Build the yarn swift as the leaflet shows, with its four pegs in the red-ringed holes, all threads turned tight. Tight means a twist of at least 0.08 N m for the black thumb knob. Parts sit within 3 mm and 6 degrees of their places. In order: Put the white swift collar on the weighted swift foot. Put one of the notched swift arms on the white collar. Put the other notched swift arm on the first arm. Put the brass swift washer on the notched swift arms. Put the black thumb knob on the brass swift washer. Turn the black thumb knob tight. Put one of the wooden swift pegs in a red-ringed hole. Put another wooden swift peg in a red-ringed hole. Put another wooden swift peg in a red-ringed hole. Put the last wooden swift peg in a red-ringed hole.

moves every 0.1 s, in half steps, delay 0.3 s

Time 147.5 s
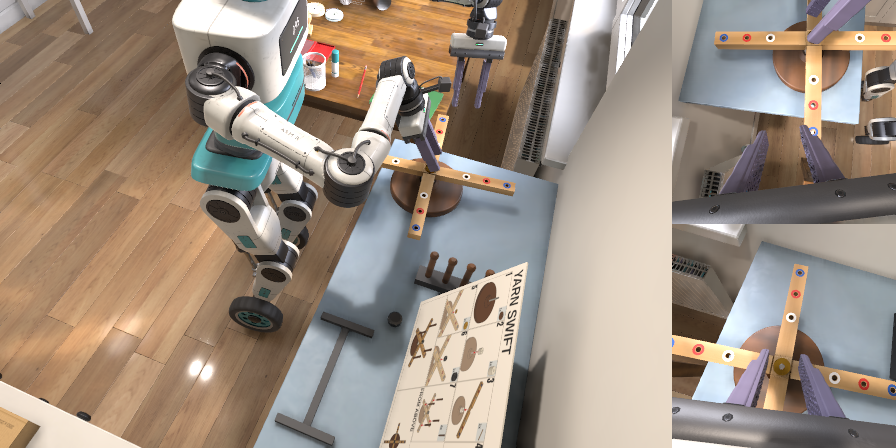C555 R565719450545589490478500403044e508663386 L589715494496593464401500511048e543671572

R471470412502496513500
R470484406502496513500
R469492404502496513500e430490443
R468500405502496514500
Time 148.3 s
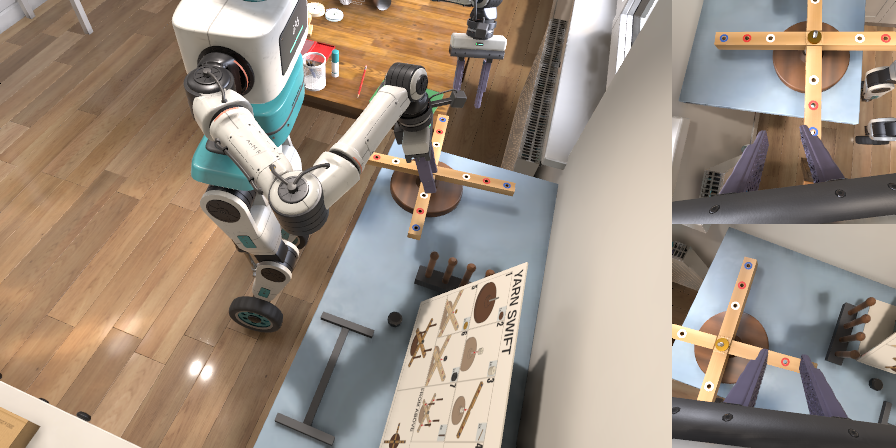C555 R555704417531595495484500401047e486655364 L589715494496593464401500511048e543671572

R468518405502494513503
R469522404500496513500
R468526406500496513500
R469532408500496513500
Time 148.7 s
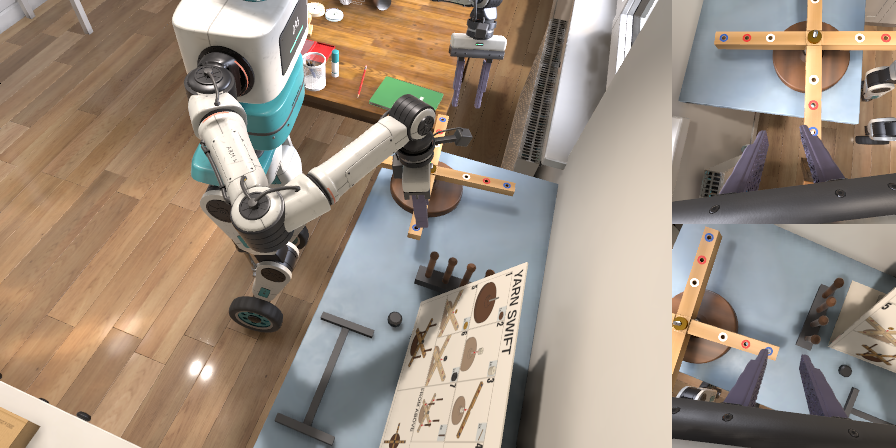C555 R548706395520598498488501401047e472656357 L589715494496593464401500511048e542671572

R470540410500496513504
R472552418500496513500
R477560429501496511500
R481566447499496507500
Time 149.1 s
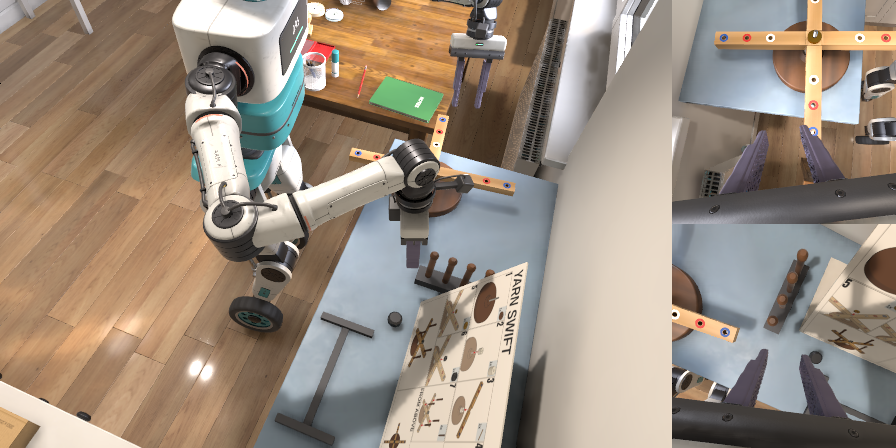C555 R541712374511599500491501400050e463657354 L589715494496593464401500511048e542671572

R488566466498498505500
R494554483e507506501
R499538494499498503500
R499518498
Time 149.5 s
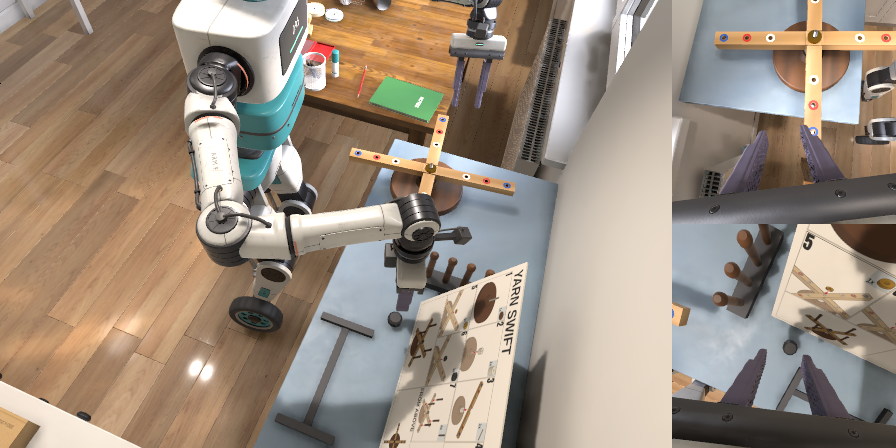C555 R536725359502600501494501400051e460660354 L589715494496593464401500511048e543671572

R500506500
hold
hold
R501520502
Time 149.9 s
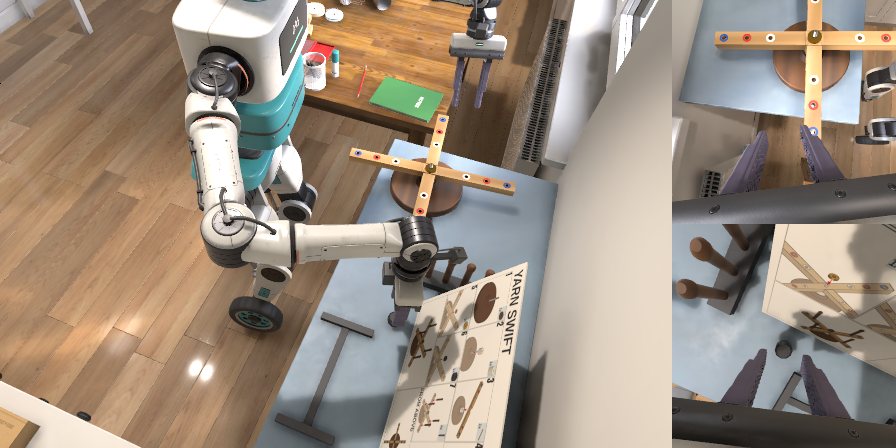C555 R535734356500600500495500400051e461661354 L590715494496593464401500511048e543671572

R501540502
R501548502
R501544502
R500538500
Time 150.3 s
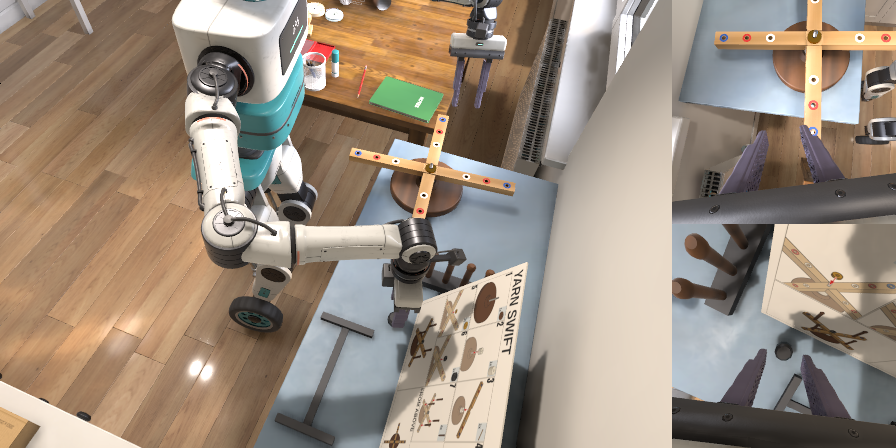C555 R535737356500600500495500400051e461662354 L589715494496593464401500511048e543671572

R500530500
R500518500
R500504500499502498500
hold
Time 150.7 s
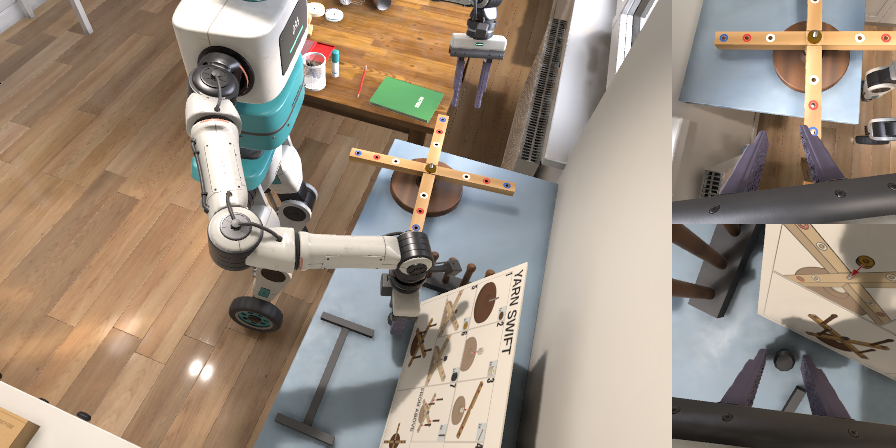C555 R536746356500600500495500400051e462665355 L589715494496593464401500511048e543671572

R500500500500500500500
hold
R500500500500500500474
hold
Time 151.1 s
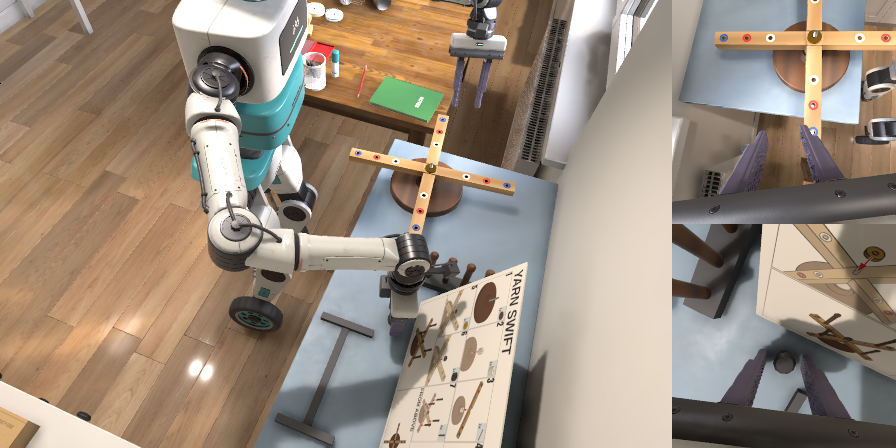C555 R536747356500600500494500400051e462665355 L589715494496593464401500511048e543671572

hold
hold
hold
hold
R500500500500500500493
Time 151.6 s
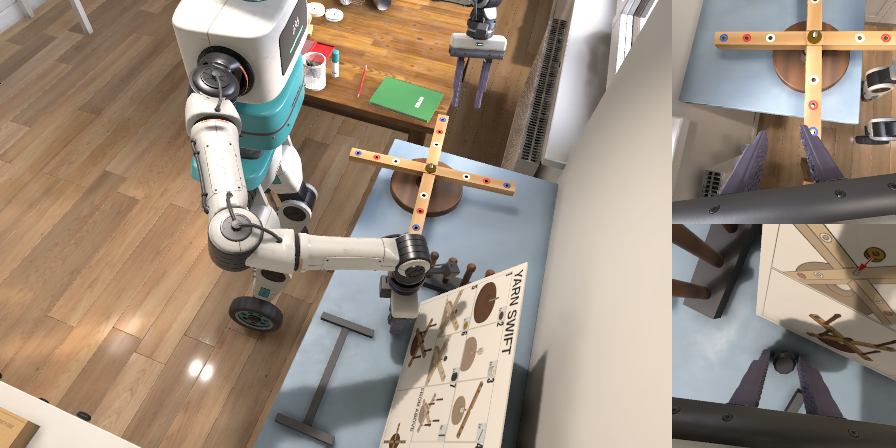C555 R536747356500600500495500400030e462665355 L589715494496593464401500511048e542671572

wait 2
R500480500500500500504
R501458502500498500500
R503440510500492500500
R505432520500486500500
R511426537501480502500
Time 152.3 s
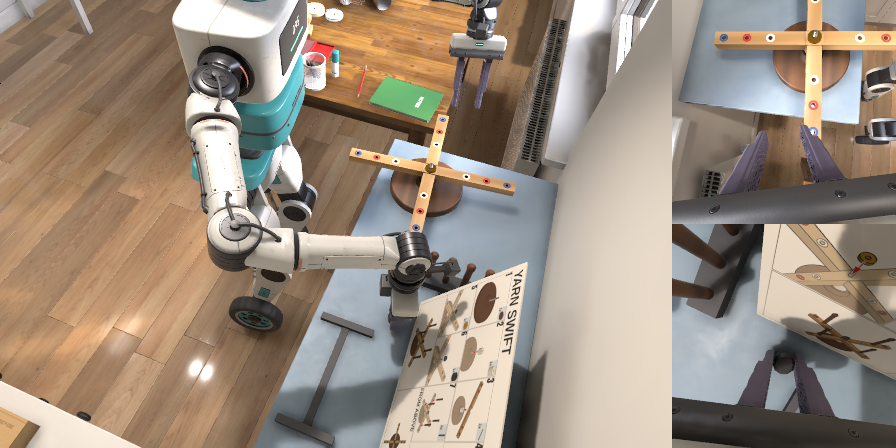C555 R536745356500600500495500400030e461665355 L590715494496593464401500511048e542671572

R517424554501476502500
R523430571500474500500
R526440581500470500500
R526450587501468502500e549484514
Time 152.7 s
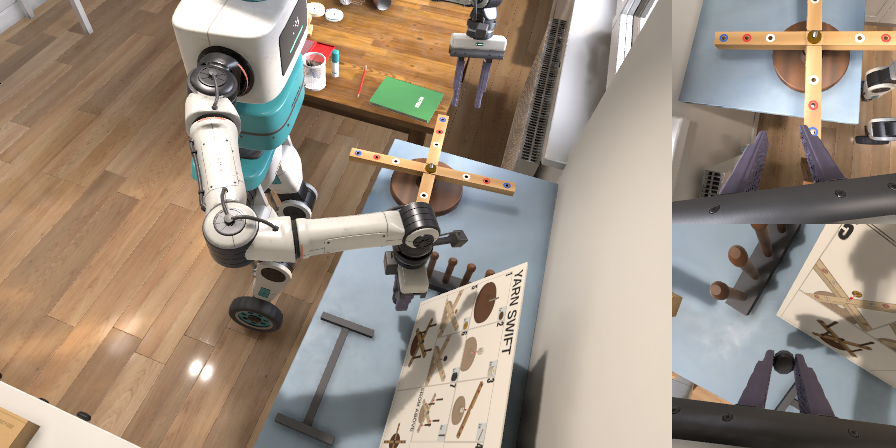C555 R537729363500600500507500400030e462661354 L589715494496593464401500511048e543671572

R529456588501468502500
R528462591502466499500
R529466593502466499500
R530470594500466500500
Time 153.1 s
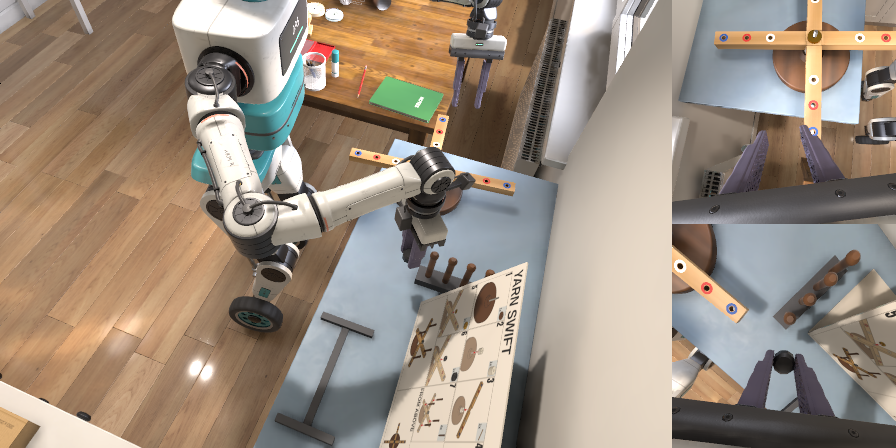C555 R543716381500600500530499405030e470658357 L589715494496593464401500511048e543671572

R531472596500466500500
R531476596503466501500
R531478596503466501500
R529484597500466500500
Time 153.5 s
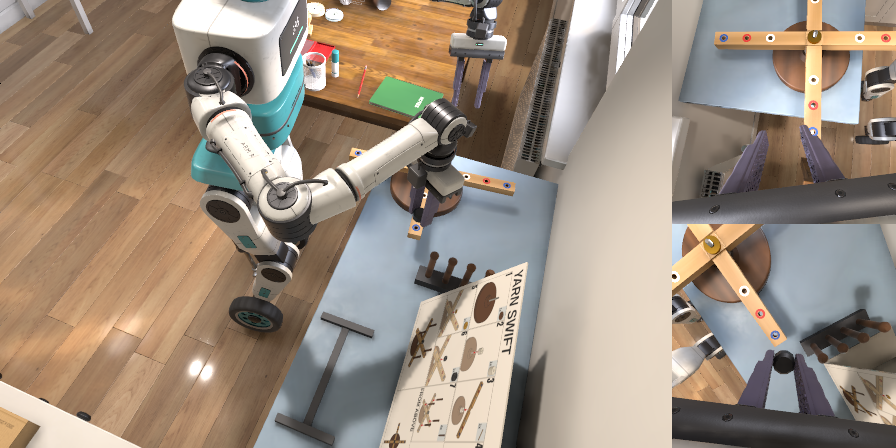C555 R549709402500600499554499416030e484656363 L589715494496593464401500511048e543671572

R529488597499466498500
R532494598502468499500
R532504598502470499500
R529522593502472499500
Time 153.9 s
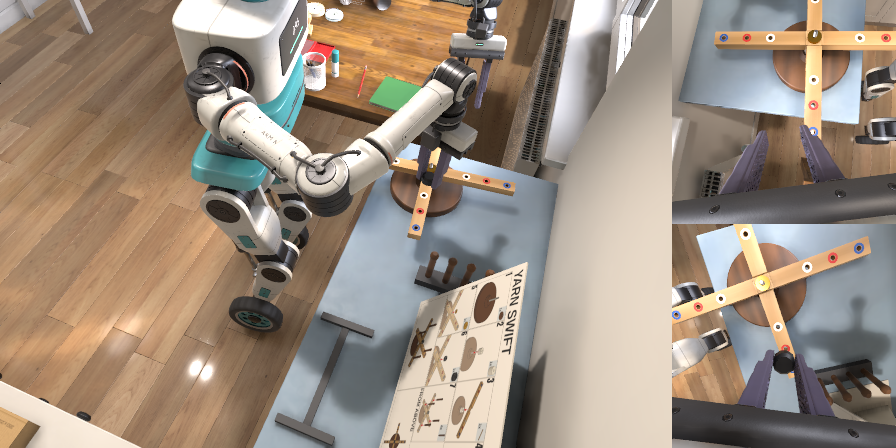C555 R555704423500600500574500433030e498654374 L589715494496593464401500511048e543671572

R525540584502474499500
R517558558501480497500
R511564532499484498500
R504556513502490499500
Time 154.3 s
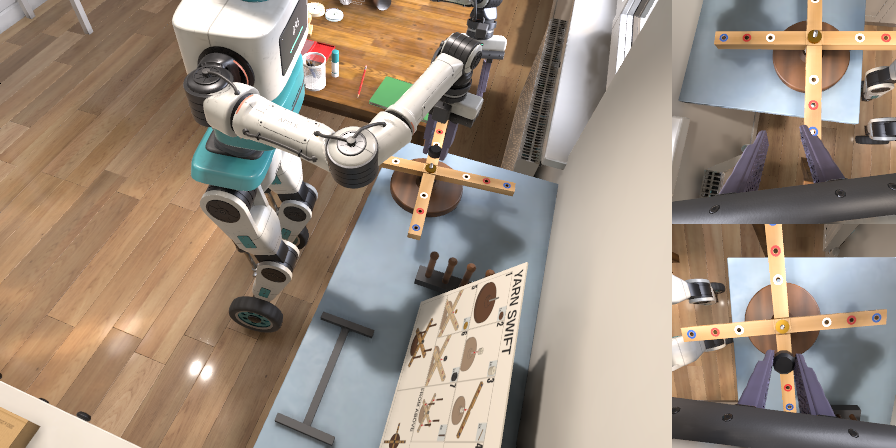C555 R561707444499600500588501452030e510653389 L589715494496593464401500511048e543671572

R502540504
R500520500
R500506500
hold
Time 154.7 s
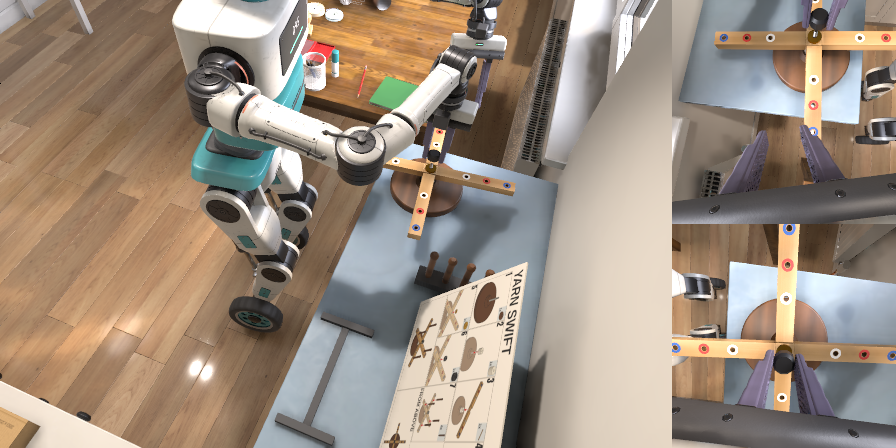C555 R563720451500600501592500461030e513659395 L590715494496593464401500511048e543671572

R499500498
hold
R499500498
R501502497
R501506497
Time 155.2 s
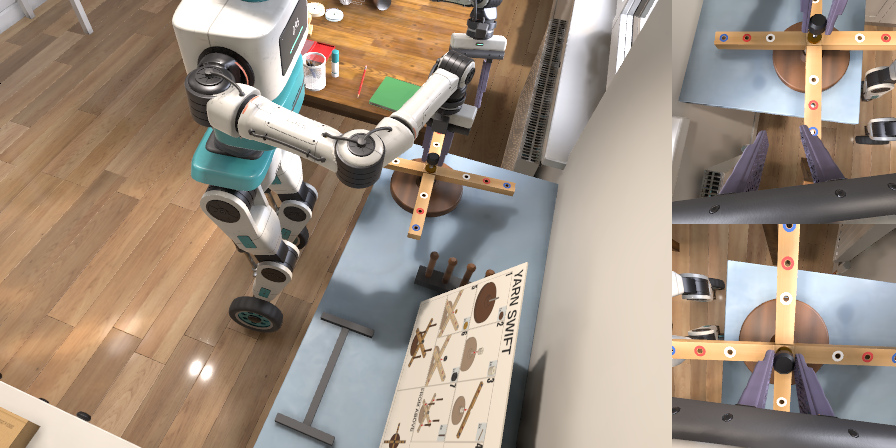C555 R564721451500600501592500461030e513661395 L589715494496593464401500511048e543671572

R500510500
R500510500
R500508500
R500510500
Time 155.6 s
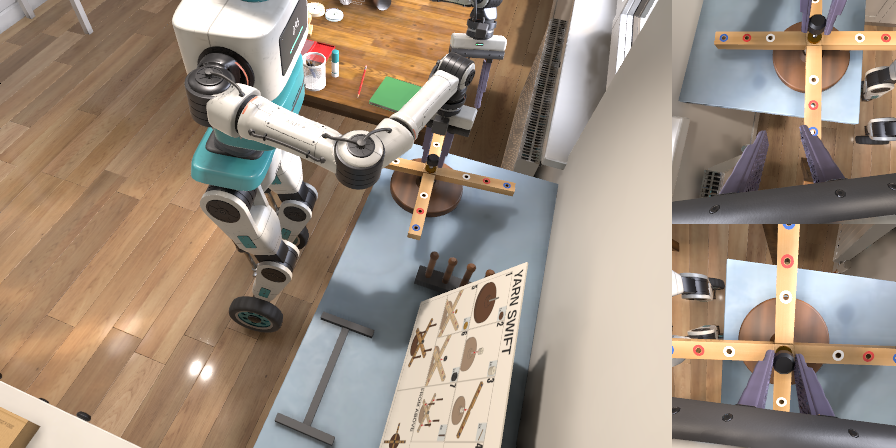C555 R564722451500600501592500461030e513661395 L589715494496593464401500511048e543671572

R500514500
hold
R500502500
hold
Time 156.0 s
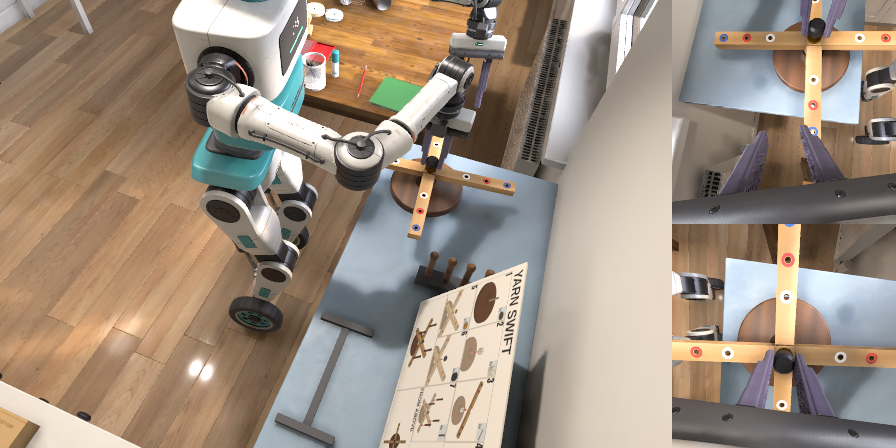C555 R563724451500600501592500461030e513662395 L589715494496593464401500511048e543671572

hold
R502500499498526501500
R502500499498554501500
R502500499500576500500
R502500499500594500500
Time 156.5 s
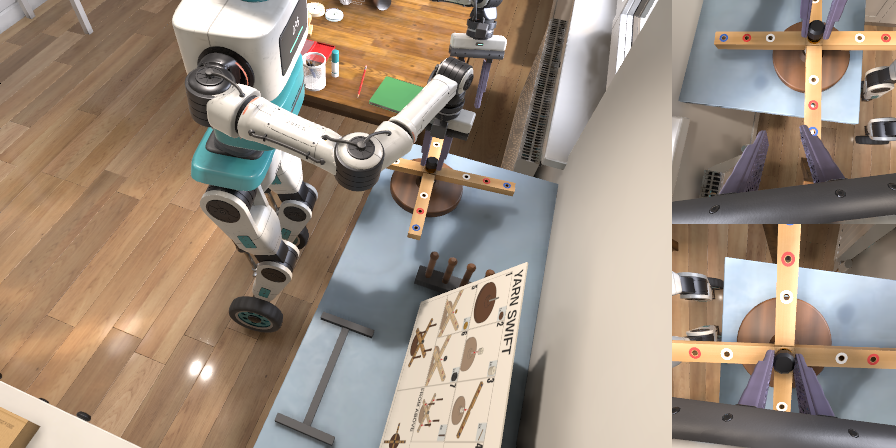C555 R563725451500600501592500461029e513662395 L589715494496593464401500511048e543671572

R502500499500602500500
R500500500500602500500
R500500500500602500500
R500500500500602500500
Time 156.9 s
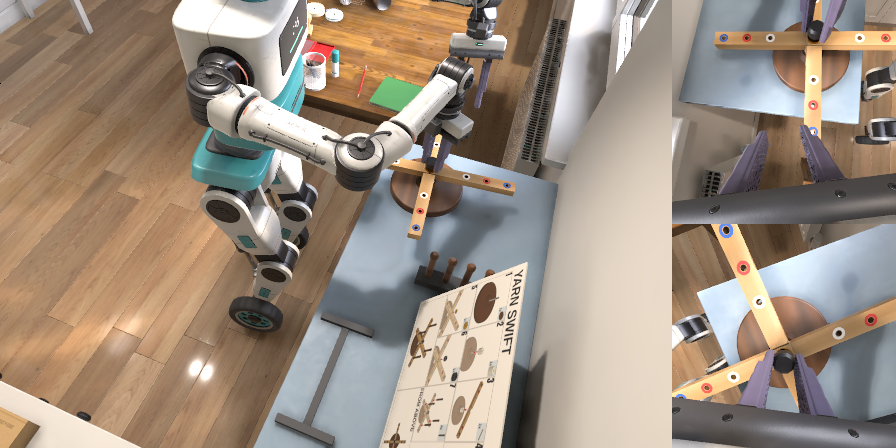C555 R563725451500600500558500419029e513663395 L589715494496593464401500511048e543671572

R500500500500602500500
R500500500500600500500
R500500500500600500500
R500500500500602500500
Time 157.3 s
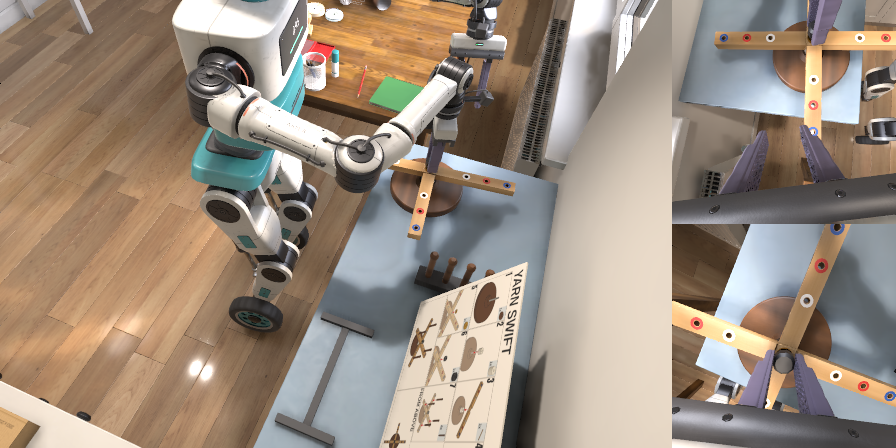C555 R563725451500600500484500401029e513665395 L589715494496593464401500511048e543671572

R500500500501602502500
R500500500501600502500
R500500500500600500500e500500500
R502500499500598500500
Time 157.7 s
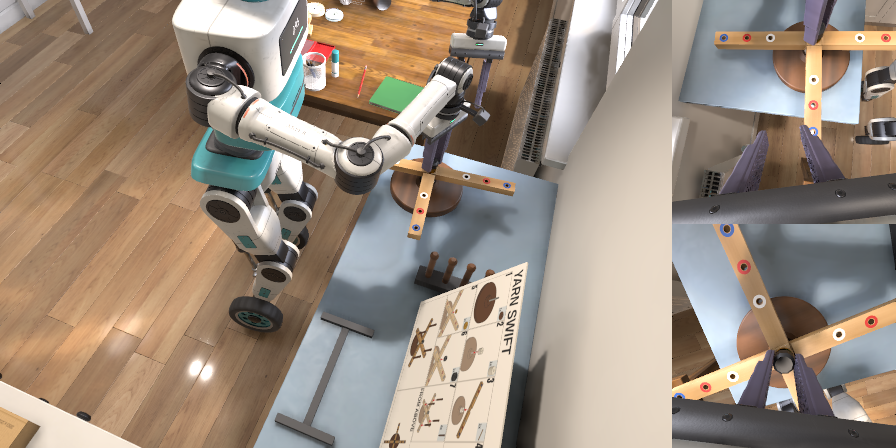C555 R563725451500600500419500441029e513666396 L589715494496593464401500511048e543671572

R502500499500584500500
R502500499500566500500
R502500499500538500500
R502500499500512500511
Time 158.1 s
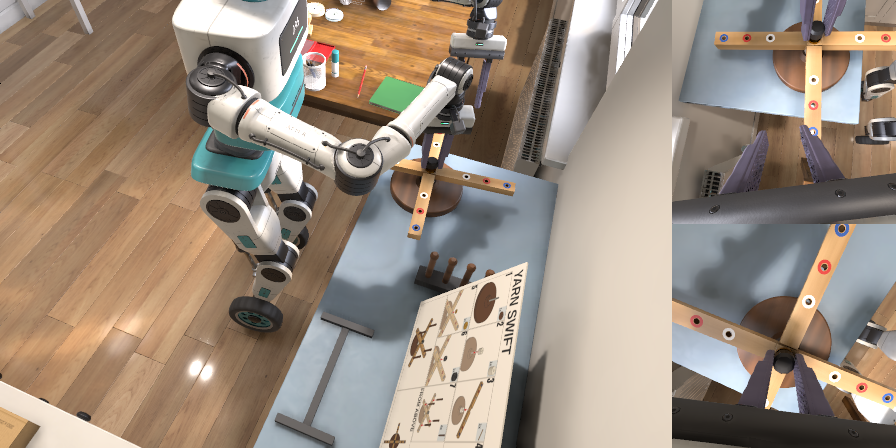C555 R563725451500600501401500513029e512667396 L589715494496593464401500511048e543671572

hold
hold
R500500500
hold
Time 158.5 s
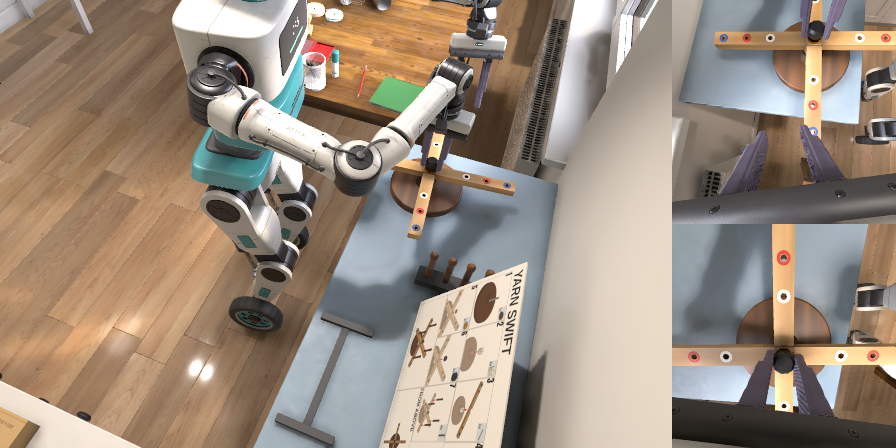C555 R563725451500600501410500543029e512668396 L589715494496593464401500511048e543671572

hold
hold
R500500500500474500500
R500500500500446500500
R500500500500424500500
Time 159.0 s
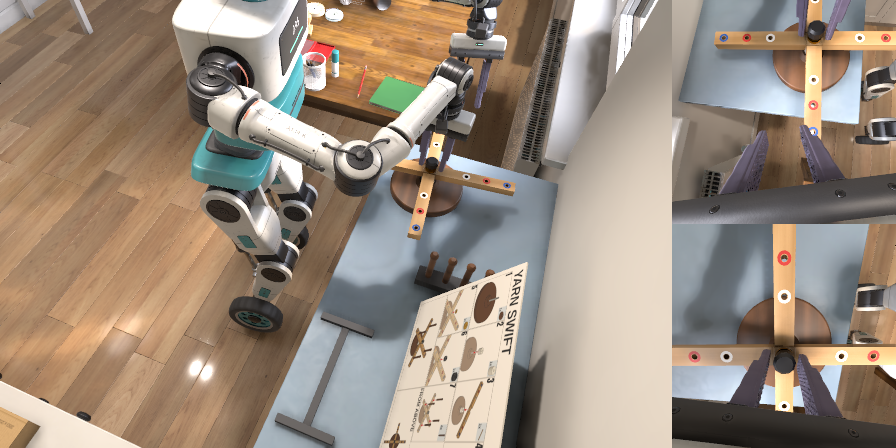C555 R563725451500600501410500543040e512668396 L589715494496593464401500511048e543671572

R500500500500408500500
R500500500499400498500
R500500500499398498500
R500500500500398500500
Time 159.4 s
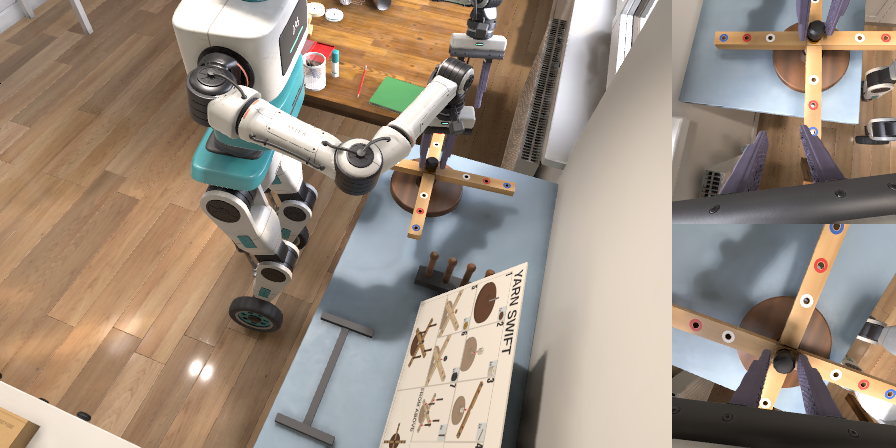C555 R564725451500600501400500499040e513667396 L589715494496593464401500511048e543671572

R500500500500400500500
R500500500500400500500
R500500500500398500500
R500500500502398499500
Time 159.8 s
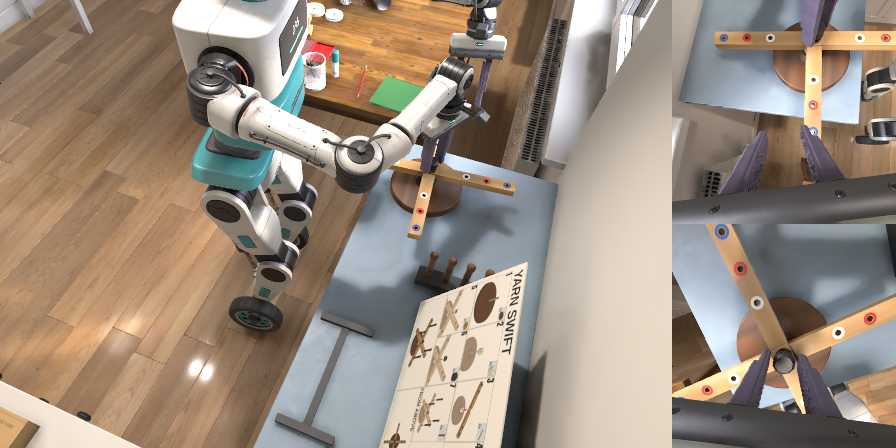C555 R564725451500600500430500429040e513665396 L589715494496593464401500511048e543671572

R500500500502400499500
R500500500500400500500
R500500500500400500500
R500500500500398500500
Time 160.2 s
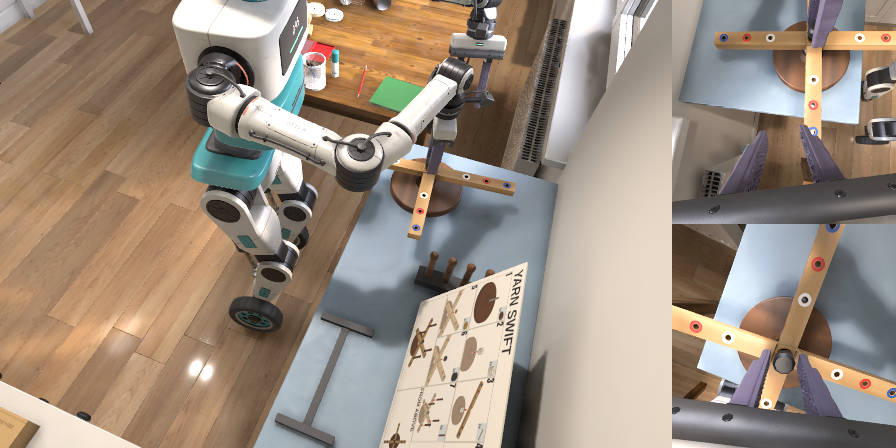C555 R563725451500600501499501400040e513663395 L589715494496593464401500511048e543671572

R500500500500398500500
R500500500500400500500
R500500500502400499500
R500500500502398499500
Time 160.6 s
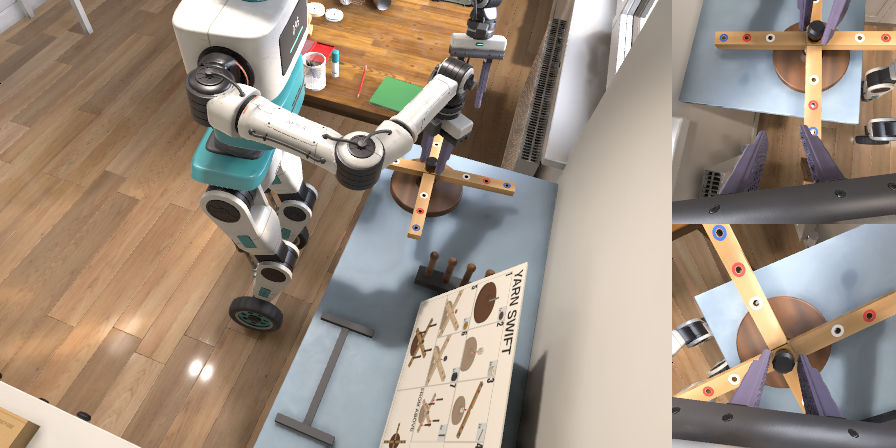C555 R563725451500600500570500428040e513662395 L589715494496593464401500511048e543671572

R500500500500398500500
R500500500500400500500
R500500500500400500500
R500500500500400500500
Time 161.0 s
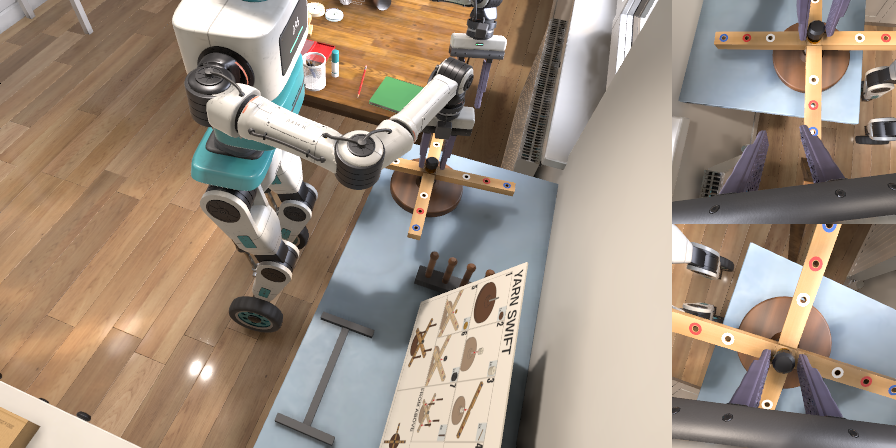C555 R563725451500600501600500497040e513661395 L589715494496593464401500511048e543671572

R500500500500398500500
R500500500500398500500
R500500500502400499500
R500500500502400499500
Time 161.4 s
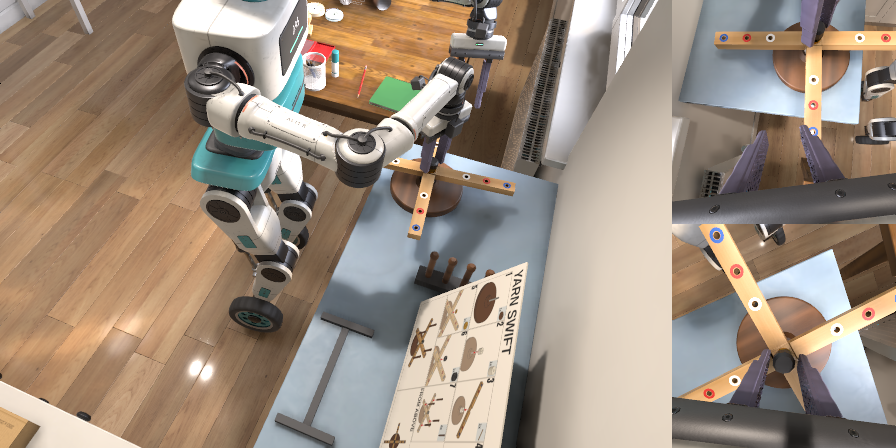C555 R563725451500600500574500568040e513660395 L589715494496593464401500511048e543671572

R499500498499402498500
R500500500499416498500
R502500499500436500500
R502500499500464500500
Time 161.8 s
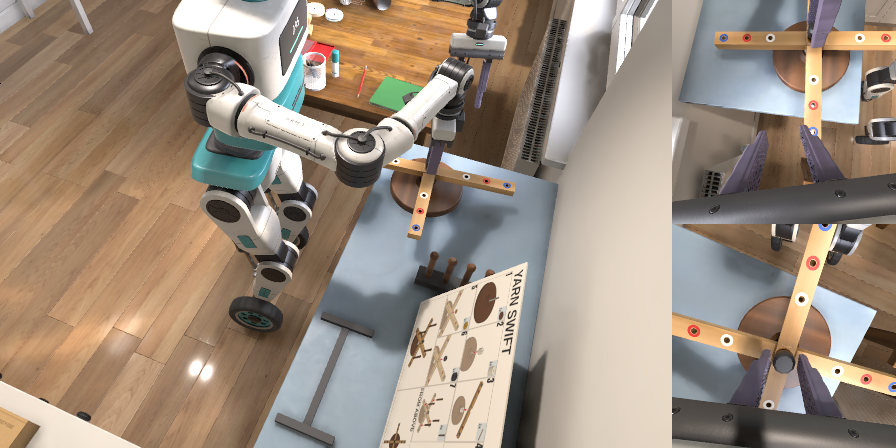C555 R563725451500600501506499600040e513660395 L589715494496593464401500511048e543671572

hold
hold
R500500500500500500485
hold
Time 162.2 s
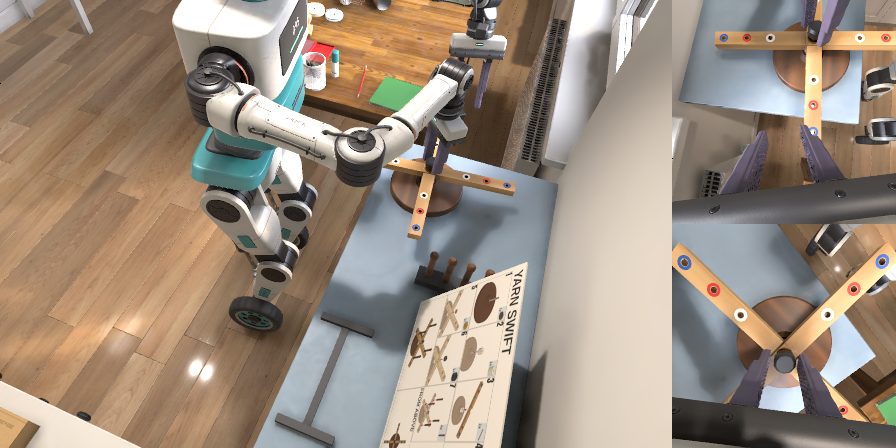C555 R564725451500600501466499594040e513659395 L589715494496593464401500511048e543671572

hold
hold
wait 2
R500500500500506500500
R500500500500526500494
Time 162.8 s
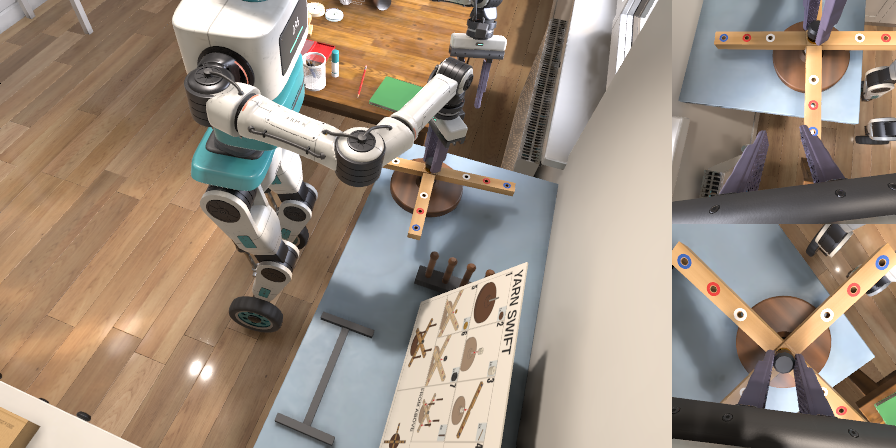C555 R563725451500600501466499594029e513659395 L589715494496593464401500511048e543671572

R500500500500550500500
R499500498498576501500
R500500500498594501500
R500500500500600500500
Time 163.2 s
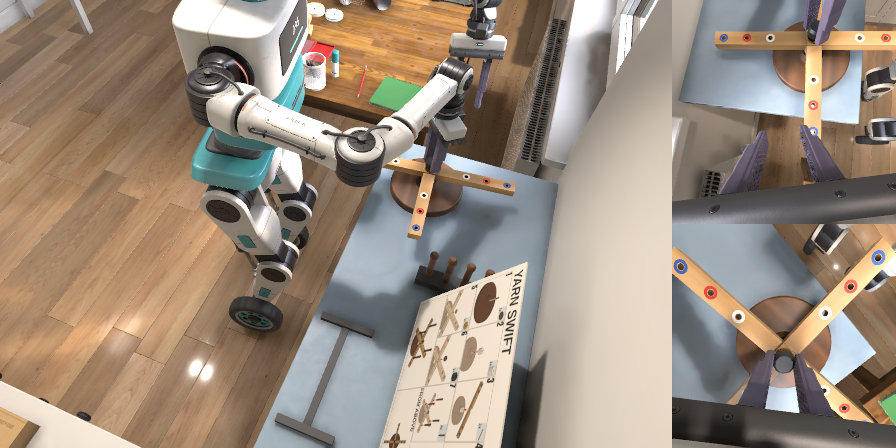C555 R563725451500600501475499597029e513659395 L589715494496593464401500511048e543671572

R500500500500600500500
R500500500501600502500
R500500500500602500500
R500500500500602500500
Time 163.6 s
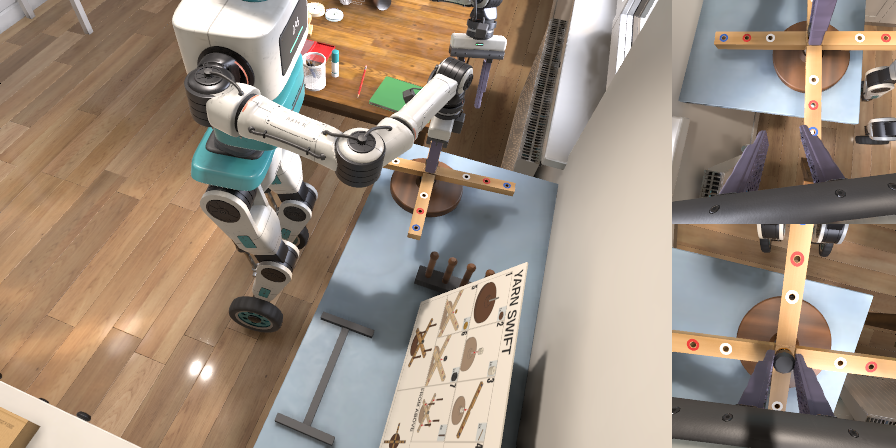C555 R563725451500600500540500592029e513660395 L589715494496593464401500511048e543671572

R500500500500600500500
R500500500500600500500
R500500500501602502500
R500500500501602502500
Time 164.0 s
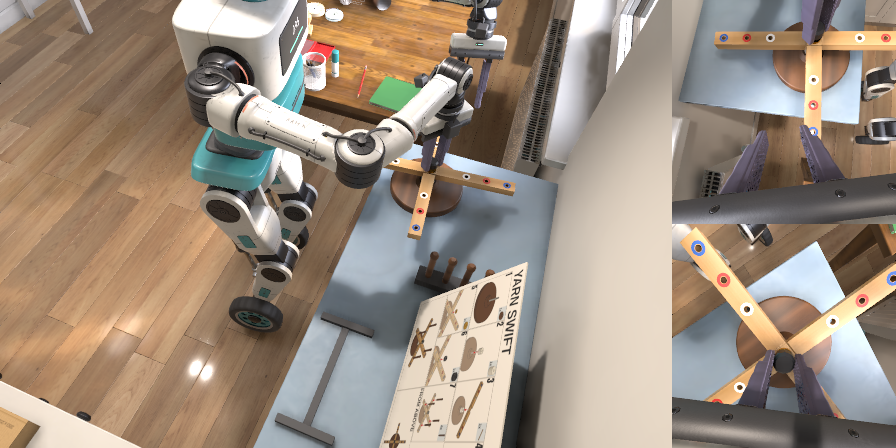C555 R563725451500600500592500538029e513661395 L589715494496593464401500511048e543671572

R500500500500600500500
R502500499500600500500
R502500499501602502500
R502500499500602500500
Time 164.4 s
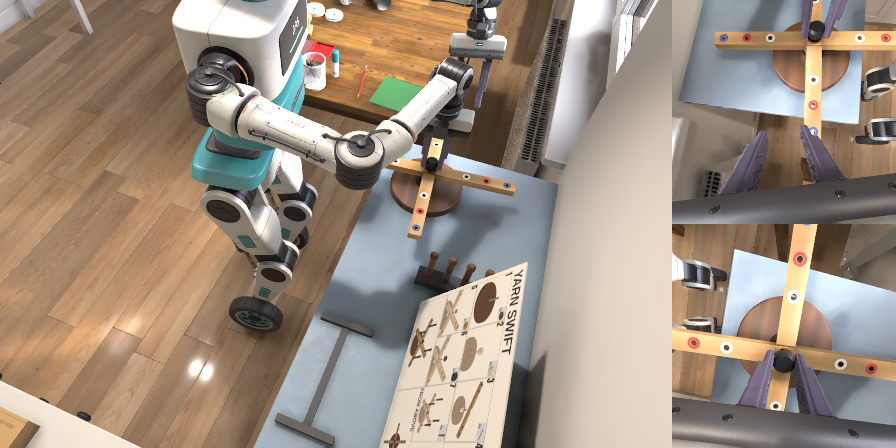C555 R563725451500600500593500463029e513662395 L589715494496593464401500511048e543671572

R502500499500602500500
R502500499501602502500
R502500499501600502500
R502500499500600500500
